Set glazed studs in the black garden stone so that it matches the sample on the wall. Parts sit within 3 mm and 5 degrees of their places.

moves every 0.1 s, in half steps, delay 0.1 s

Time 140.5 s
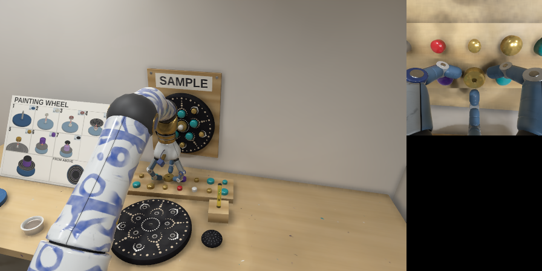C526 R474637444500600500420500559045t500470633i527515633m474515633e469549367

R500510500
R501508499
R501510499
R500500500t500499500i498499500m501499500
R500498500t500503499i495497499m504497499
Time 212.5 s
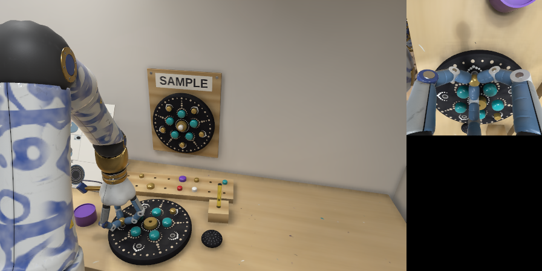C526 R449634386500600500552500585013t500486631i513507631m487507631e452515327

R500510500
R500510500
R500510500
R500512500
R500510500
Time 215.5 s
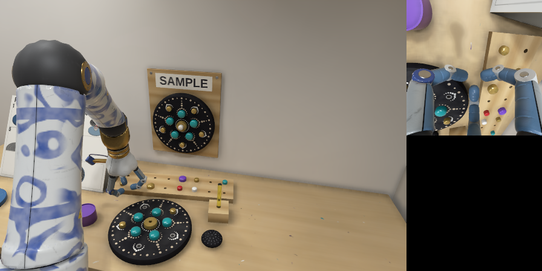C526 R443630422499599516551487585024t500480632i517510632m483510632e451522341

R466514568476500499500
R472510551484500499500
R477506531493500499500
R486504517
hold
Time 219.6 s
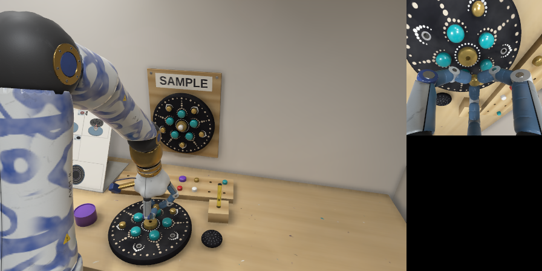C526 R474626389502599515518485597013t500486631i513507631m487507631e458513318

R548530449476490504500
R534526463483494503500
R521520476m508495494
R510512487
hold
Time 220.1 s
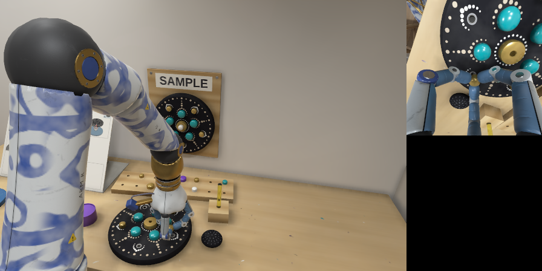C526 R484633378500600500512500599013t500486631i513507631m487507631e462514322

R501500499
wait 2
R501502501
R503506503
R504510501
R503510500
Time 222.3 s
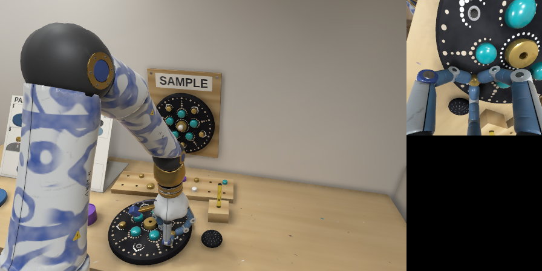C526 R485637378500600500512500599013t500486631i513507631m487507631e464516326

Rt500498500i501501500m498501500
Ri501501500
hold
R500490500
R500476500t500498500i501501500m498501500
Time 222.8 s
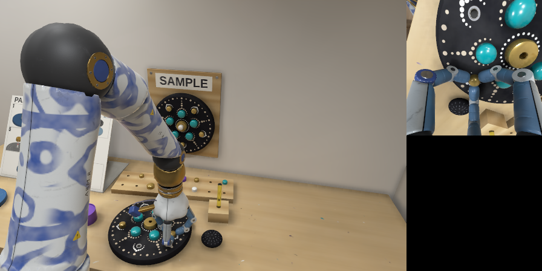C526 R485637378500600500512500599017t500484631i515508631m485508631e464516326

R503470514503502500500i502501500
R508472534506504497500t500498501i502501501m498501501
R513476558513508496500t500498501i502502501
R515480575520510494500m499501501
R520484588527512493500i501501501m499501501
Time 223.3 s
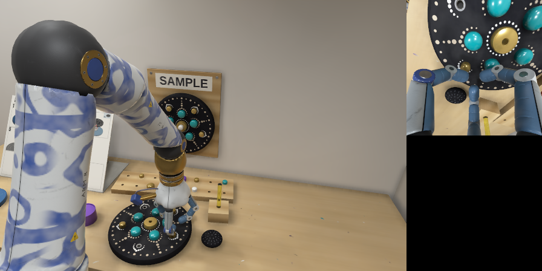C526 R486631385502600504515495599022t500481632i517509632m483509632e463515324

R521488595528514492500
R521492598523514494500
R522496599516514499500
R524500600501514504500
R522502602486514508500
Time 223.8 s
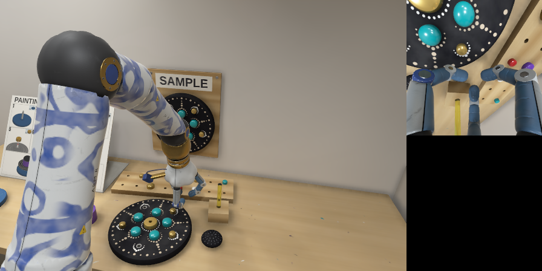C526 R492628409508597522526476594024t500480632i518510633m483510632e465519333

R524508603476514510500
R524512600476514510500
R520516585480510508500
R514518568486506506500
R508518545493504501500
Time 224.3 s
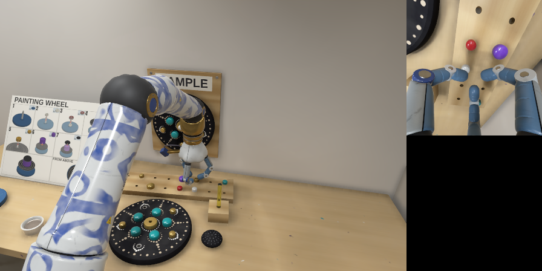C526 R497630434501600504538496592024t500480632i518510633m483510632e472540359

R506516525497502500500
R504510510
hold
hold
hold
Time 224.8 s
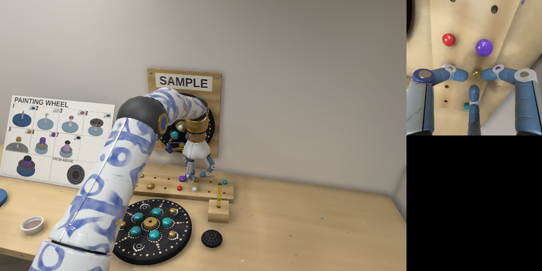C526 R499633441500600499540501592024t500480632i518510633m483510632e474550366

R500512503
R499526504
R499528504
R500518500
R500508500
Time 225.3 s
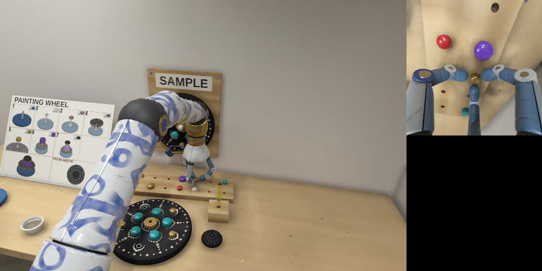C526 R498637441500600500540500592024t500480632i518510633m483510632e474551367

R500504500
hold
Rt500503500i498499500m502499500
Rt500505500i496498500m504498500
hold
Rt500504500i496498500m504498500
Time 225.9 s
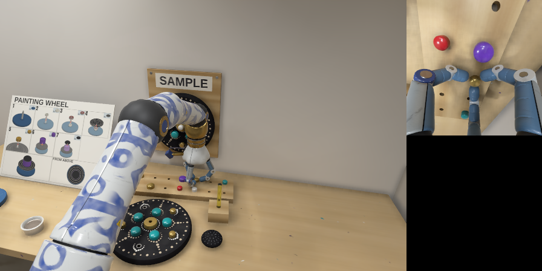C526 R499638441500600500540500592020t500483632i516509632m484509632e474552368

Rt500499500i499500500m501500500
Rt500501498i497498497m504498497
Rt500504497i493496495m508496495
Rt500506496i490495493m510494493
R500498500
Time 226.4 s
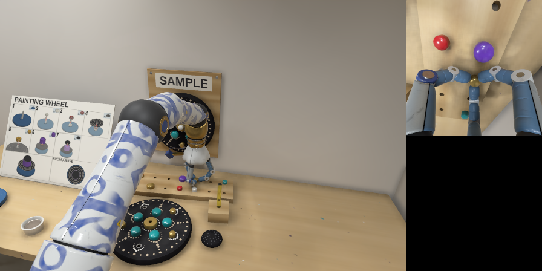C526 R499639441500600500540500592014t500485631i513507631m486508631e474552368

R500494500t500506497m510495494
R500488500
R500480500
R499476499t500505497
R487470487503494500500t500504498i492496496m508496496
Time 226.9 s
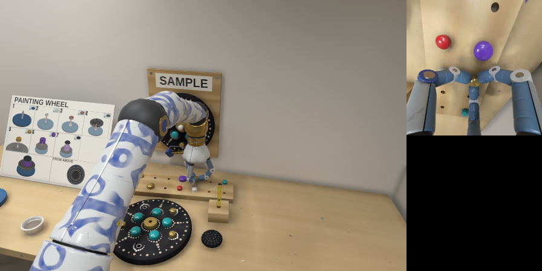C526 R499636441500600500540500592012t500487631i513507631m487507631e474551367

R476466476507486499500t500503499i494497497m507497497
R463464463510478496500i493497496m507497496
R456468456514472494500t500503498
R448474448517468494500t500504497i492496495m509496494
R444480443518468493500t500505496i491495494
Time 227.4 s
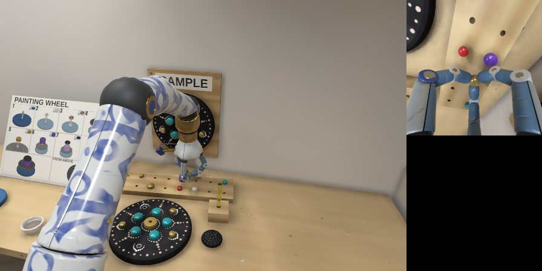C526 R492629435502600508526492596013t500486631i513507631m487507632e469537357

R439488439513466493500m510496493
R438496438506464494500t500505497
R439504442493466499500
R442510445483466500500t500504498i492496495m509496495
R445516448479468501500t500505497i491496494m510496494
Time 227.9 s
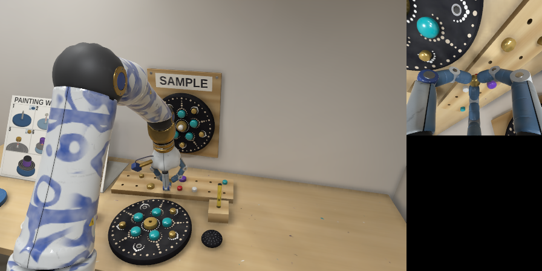C526 R476626420503598517496483598012t500487631i513507631m487507631e463522340

R448518450479470501500
R453520456482474501500
R462520465484480501500
R473518476490488501500t500503499i494497496m507497496
R483514483
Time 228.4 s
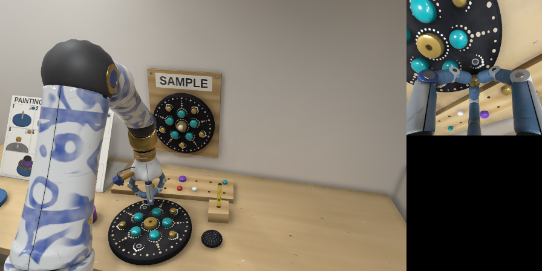C526 R463631407501600502471498596012t500487631i513507631m487507631e461522340

hold
R497500497t500503498
hold
hold
R500500500
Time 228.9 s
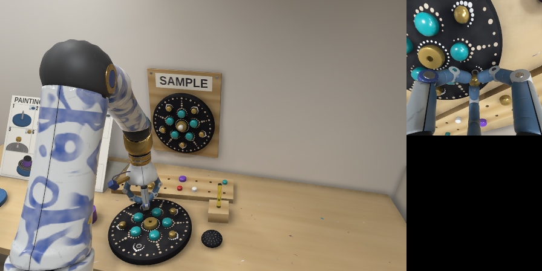C526 R461633405500600500469500595013t500486631i513507631m487507632e460522340

R500504500
R497508500
R497512500
R499512499
R501510499
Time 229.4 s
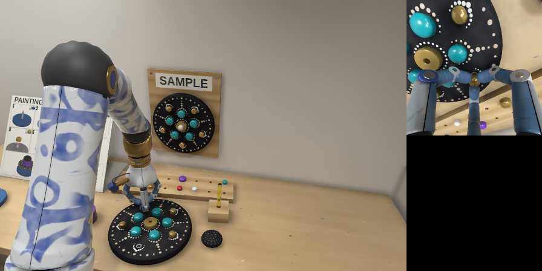C526 R460635405500600500469500595013t500486631i513507631m487507632e460522341

R500510500
R500510500
R500510500
R500508500
R500504500
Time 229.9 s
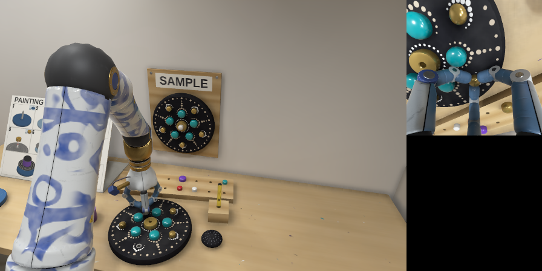C526 R460637405500600500469500595013t500486631i513507631m487507631e460523342

Rt500504498i492498496
Rt500505497i491497495m508497495
R500500500t500506497i490497494m510496494
hold
hold
Rt500505497i490496494
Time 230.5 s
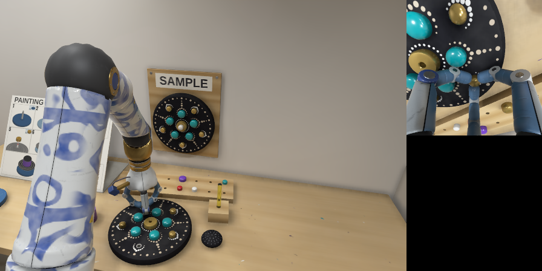C526 R460637405500600500469500595012t500487631i513507631m487507631e460523342

hold
Rt500503498i495498497m505498497
Rt500501500i499500500m501500500
Rt500499500i501500500m499500500
Rt500498500i501501500m499501500
Rt500498500i502501500m498501500
hold
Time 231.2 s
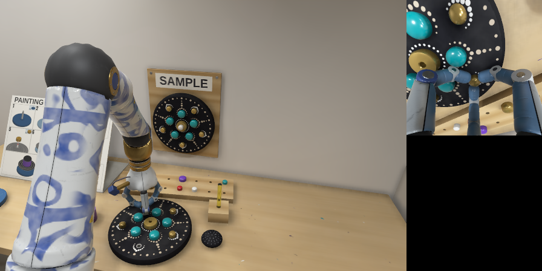C526 R460637405500600500469500595016t500485631i514508631m486508631e460523342

Rt500499500
Ri501501500m499501500
R500494500
R500480500
R499472510503500500500t500497500i502501500m499501500
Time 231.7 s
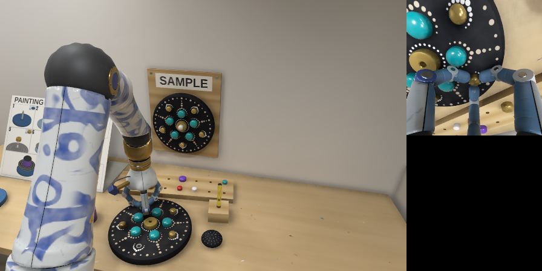C526 R460637405500600500469500595019t500484631i516509631m484509631e460523342

R491470528506500500500t500497501i502501501m498501501
R486472551514500500500t500497501
R480474571523500500500t500498501i501501501
R477480585523502500500
R474488593517500500500
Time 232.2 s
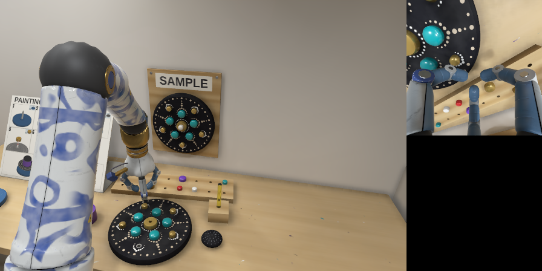C526 R457629417500599511469489595024t500480632i517510632m483510632e459522341

R474498599504500501500
R474506602487500501500
R477516593477500500500
R480522573480500500500
R486522551487500499500
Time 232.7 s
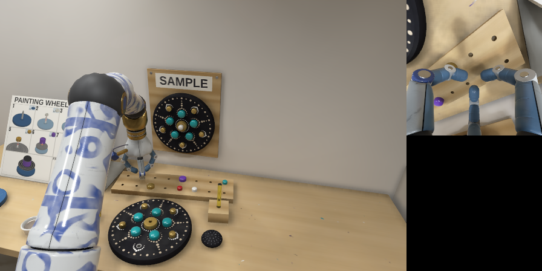C526 R451630441500600504470496595024t500480632i517510632m482510632e457537360

R491518531494500500500
R497512517
hold
hold
hold
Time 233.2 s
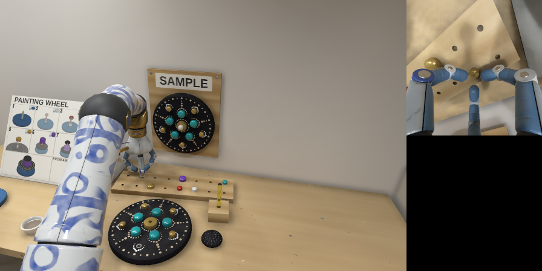C526 R449633447500600500470500595024t500480632i517510632m482510632e455549369

R500512497
R499526496
R499528496
R499520499
hold
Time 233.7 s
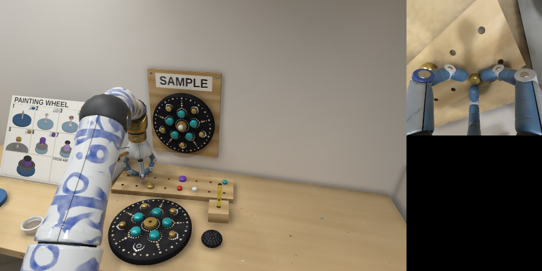C526 R449638447500600500470500595024t500480632i517510632m482510632e455550369

hold
Rt500503500i498499500m502499500
Rt500505500i496498500m504498500
hold
Rt500504500i496498500m504498500
Rt500499500i500500501m500501500
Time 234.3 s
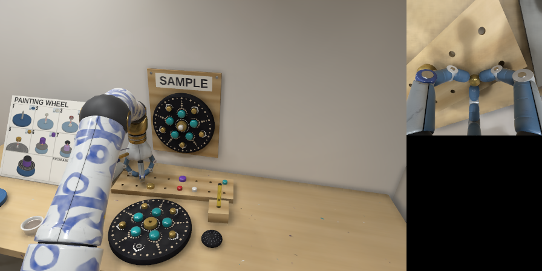C526 R449638447500600500470500595017t500484632i515508632m485508632e455550370

Rt500501499i497498498m503498498
Rt500504497i493496495m507496495
Rt500507495i490494492m510494493
Rt500506496i491495494
R500494500t500507496i491495494m510495494
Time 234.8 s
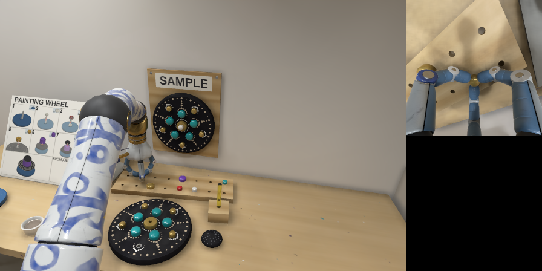C526 R449639447500600500470500595013t500485631i513507631m487507631e455550370

R500488500t500506497
R500482500
R501476496
R503472477501498499500
R507468456506494500500
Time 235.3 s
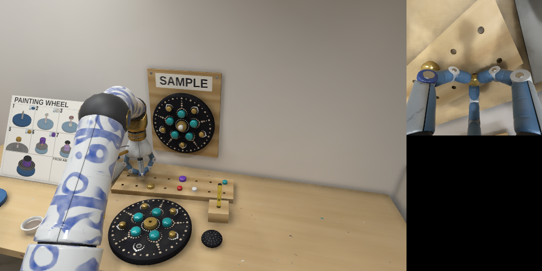C526 R449635447500600500470500595013t500486631i513507631m487507631e455549369

R513464434516490499500
R519462414524486499500
R517466398530484499500
R519474391530484499500
R522482388527484496500
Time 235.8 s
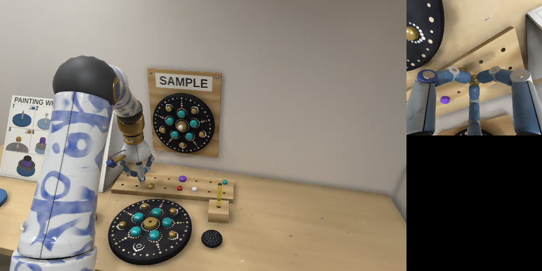C526 R452627429500598517460484590013t500486631i513507631m487507631e458526347

R520488387523482494500
R519496388507482493500
R522502391487484493500
R521508394475484494500
R520514395467484496500
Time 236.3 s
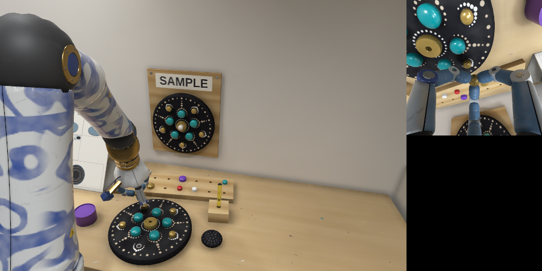C526 R458624401501595531446475580013t500486631i513507631m487507631e457513319

R520522398463482497500
R519526405463484500500
R514530421470488501500
R511530438479492501500
R509524458
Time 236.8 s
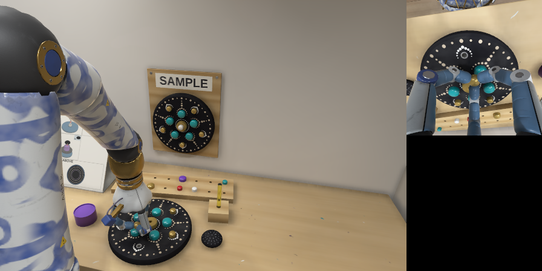C526 R462629376500600505435496576013t500486631i513507631m487507631e456512313

R506516475
R501508487497500500500
hold
hold
hold
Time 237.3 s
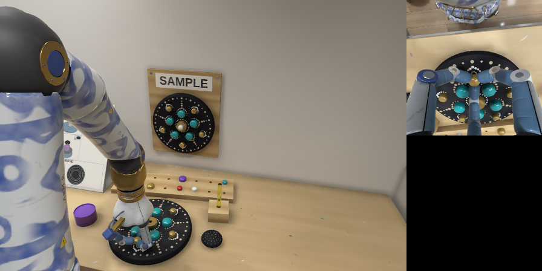C526 R464633369500600500433500575013t500486631i513507631m487507631e457512313

R500502500i491496495
R501506501
R504508501
R503508500
R500510500
R500512500
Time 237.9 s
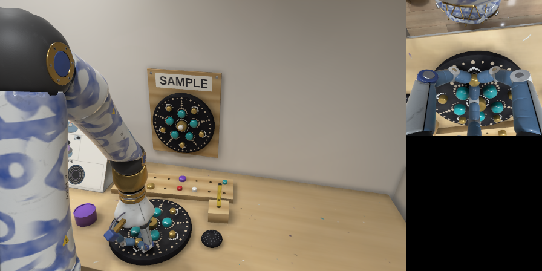C526 R464635369500600500433500575013t500486631i513507631m487507631e457512315

R500512500
R500510500
R500508500
hold
hold
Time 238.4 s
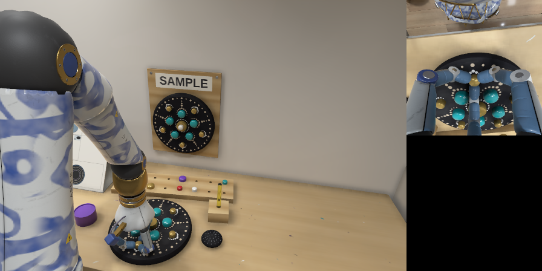C526 R464637369500600500433500575013t500486631i513507631m487507631e458513317

R500500500
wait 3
Rt500505497i492496495m508495494
Rt500502499i497498498m504498498
Rt500499500i500500501m500500501
Rt500499500i501501500m499501500
Rt500498500i502501500m498501500
hold
Ri501501500
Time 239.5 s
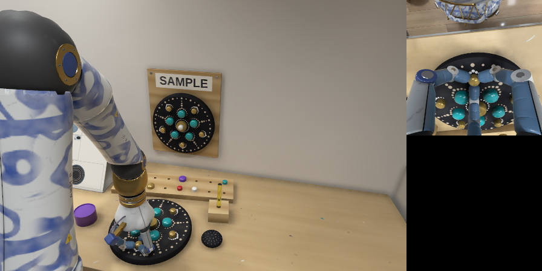C526 R464637369500600500433500575016t500484631i514508631m486508631e458513317

Rt500499500i501501500m499501500
hold
R500490500m499501500
R501476501t500499500i502501501m498501501
R508468514503500500500t500498501i502501501m498501501
R518466530507498499500t500498501i502501501m498501501
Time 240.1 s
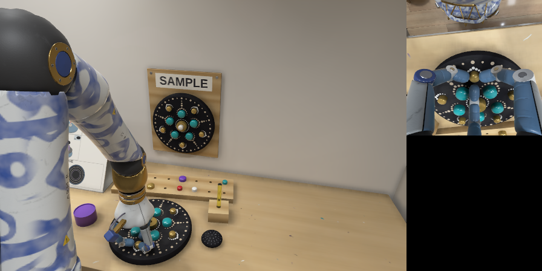C526 R464634370500600500433500575020t500482631i516509632m485509631e458512315

R530466552517498497500t500498501
R538468567527498493500
R545476576534498492500
R551482585535498490500t500499500i501501500
R552492589528498492500
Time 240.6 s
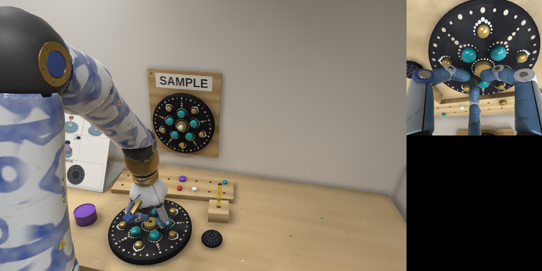C526 R473627386504598520432488572023t500480632i517510632m483510632e458512313

R552498595517498492500
R553506596497496497500
R555510598480496503500
R553518596470498507500
R551522593467498507500
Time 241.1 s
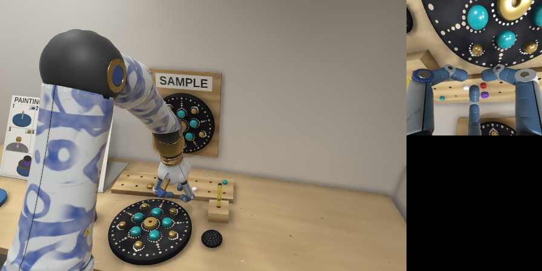C526 R487627410505598519430490570024t500479632i518510632m483510632e466518330

R544524581473498507500
R535522564480498506500
R525518542489500503500
R515514527
R507506513
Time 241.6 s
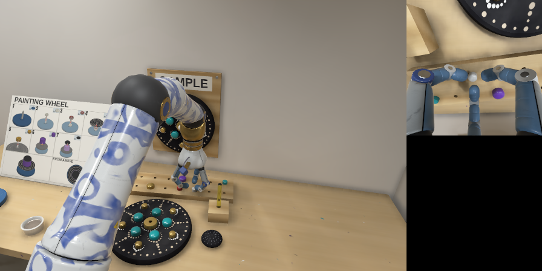C526 R497633426500600499429500571024t500479632i518510632m483510632e477537354

hold
hold
R503512503
R504524504
R503528503
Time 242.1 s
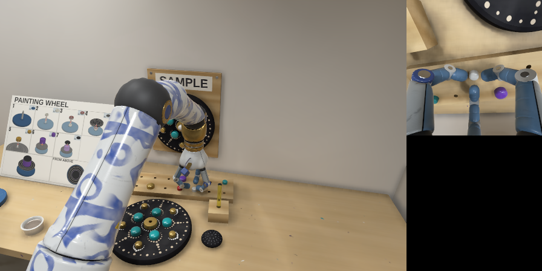C526 R498635428500600500429500571024t500479632i518510632m483510632e478538356

R500520500
hold
R500502500
R500500500
Rt500505500i496498500m504498500
hold
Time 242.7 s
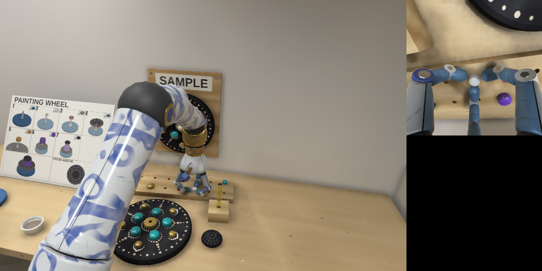C526 R498638428500600500429500571024t500480632i518510632m483510632e478540357

hold
Rt500504500i496498500m503498500
Rt500500499i498499499m502499499
Rt500503497i495496496m505497496
Rt500506495i491494493m509494493
hold
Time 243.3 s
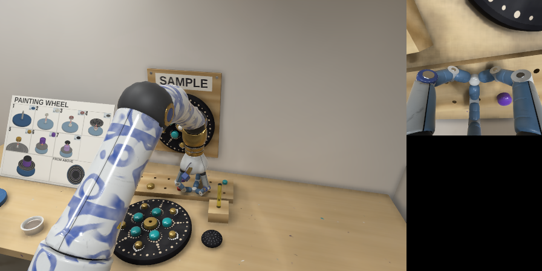C526 R498638428500600500429500571015t500484632i514508632m487508632e478540357

R500496500t500507497i491495495m509495495
R500492500t500506497
R500486500
R500478500i491495494m509495494
R494474491503500500500
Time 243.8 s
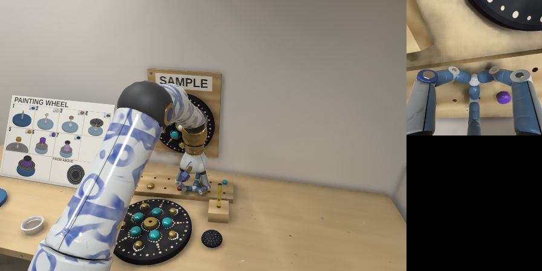C526 R498637428500600500429500571013t500486631i513507632m488507631e478540357

R483472474507498499500
R470472456513498496500
R461472443521500493500
R452474432527500493500
R446476423530498493500
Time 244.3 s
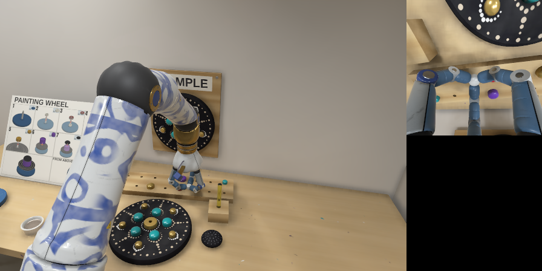C526 R492630421503599510429495570013t500486631i513507632m488507631e473528346

R445482419518498496500
R444488421499498501500
R445496425480498506500
R446502429469498508500
R454508436469500508500
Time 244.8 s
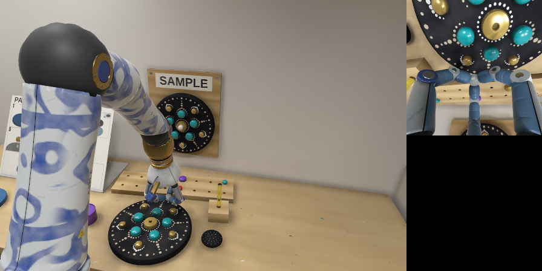C526 R478626401505598519427490568013t500486631i513507632m488507631e463515325

R462514448473500507500
R472516460480500506500
R482514476
R490510487
hold
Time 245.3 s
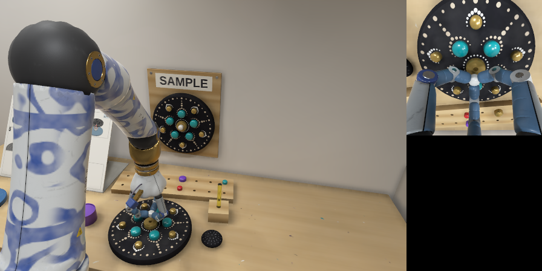C526 R469629388500600501428500569013t500486631i513507632m488507631e462515325

R499500499
hold
hold
R500502500
R499508501
R499510501
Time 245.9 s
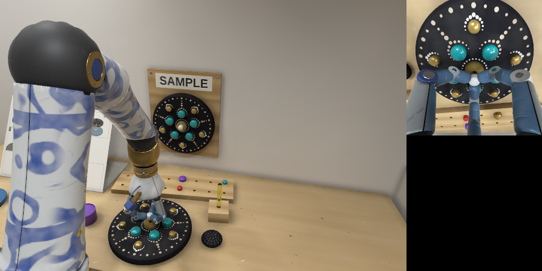C526 R468630388500600500428500569013t500486631i513507632m488507631e462515325

R500510500
R500510500
R500512500
R500512500
R500510500
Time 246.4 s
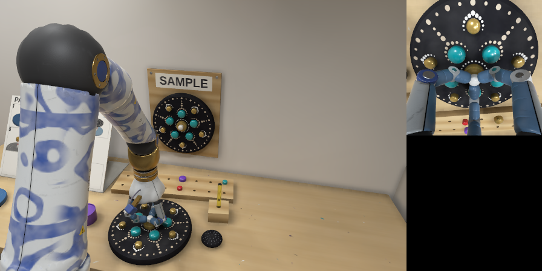C526 R468633388500600500428500569013t500486631i513507632m488507631e462516327

R500508500
hold
hold
R500500500
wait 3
Rt500503498i494497496m505496496
Rt500501500i499499500m501499500
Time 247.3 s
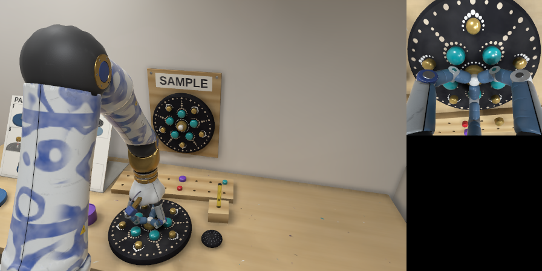C526 R468634388500600500428500569013t500485631i513507631m488507631e462516328

Rt500499500i501500500m499500500
Rt500498500i501501500m499501500
Rt500498500i502501500m498501500
hold
Rt500499500m499501500
hold
R500496500i501501500
